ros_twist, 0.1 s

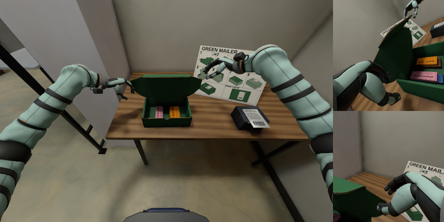R 662 -184 1023, 10 67 -74, 99 0 14, 31, tips 13 18 104, 18 61 105, 3 62 105. L 625 181 935, 2 -35 -94, -78 58 -23, 33, tips 12 -17 104, 17 -62 105, 4 -62 105. Base. Head 0 34. Camera 202 0 1278, 68 0 -74, 0 -100 0

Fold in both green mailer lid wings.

right_twist: {linear: {x: 0.030, y: -0.043, z: -0.024}, angular: {x: 0.16, y: 0.11, z: 0.05}}
right_gripper: {position: 0.032}
right_thumb: {thumb_x: 0.000, thumb_y: 0.000, thumb_z: 0.000}
right_index: {index_x: 0.000, index_y: 0.000, index_z: 0.000}
right_middle: {middle_x: 0.000, middle_y: 0.000, middle_z: 0.000}
left_twist: {linear: {x: 0.019, y: 0.058, z: 0.052}, angular: {x: -0.38, y: 0.28, z: 0.55}}
left_gripper: {position: 0.033}
left_thumb: {thumb_x: 0.000, thumb_y: 0.000, thumb_z: 0.000}
left_index: {index_x: 0.000, index_y: 0.000, index_z: 0.000}
left_middle: {middle_x: 0.000, middle_y: 0.000, middle_z: 0.000}
cmd_vel: {linear: {x: 0.000, y: 0.000}, angular: {z: 0.00}}
head: {pan: 0.00, tilt: 0.00}
